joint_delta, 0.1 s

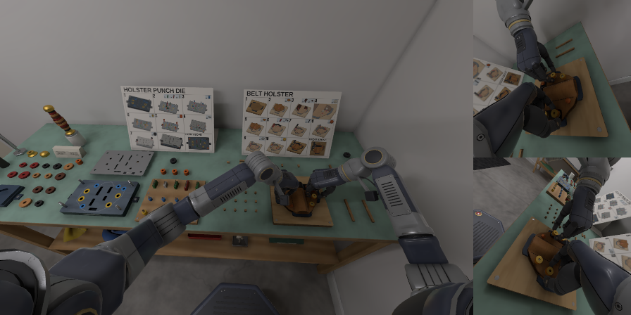R joints 61 48 -64 77 79 -92 -77, 465 -274 47, 0 0 -100, 13 99 0, 10, tips 15 29 124, 15 66 125, 7 43 72, -10 41 63, -21 39 57. L joints -6 44 -53 76 40 -67 -9, 455 -155 51, 0 0 -100, -40 92 0, 10, tips 16 -29 124, 15 -65 125, 7 -44 67, -10 -41 61, -22 -40 55. Torso joints 600. Base. Head 3 48. Camera 112 2 640, 67 4 -74, 5 -100 0

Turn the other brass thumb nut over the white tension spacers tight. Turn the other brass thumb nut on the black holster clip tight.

R407571491381557405284493t501506499i501494499m500500501r500500501l500501501 L454462507551277455820493t500495499i501507498m499501505r500501504l501501504 B500500500 E501500
